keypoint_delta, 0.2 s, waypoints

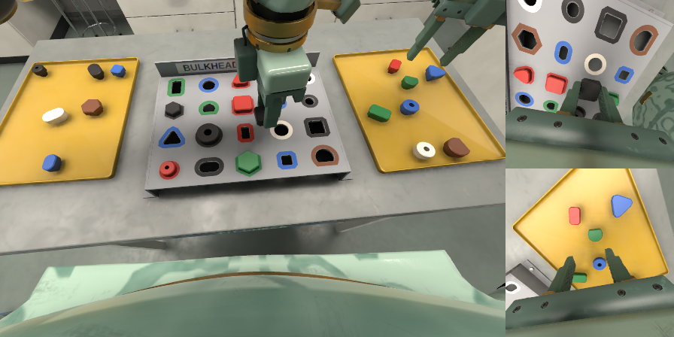R 345 262 359, -1 100 1, 97 1 -25, 52. L 23 256 218, -2 100 -1, 21 0 -98, 31. Base. Head -2 66. Camera 358, 0 91 41, 100 0 0

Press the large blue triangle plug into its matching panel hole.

R546502522502500498502499500 L547501505499499512506499494
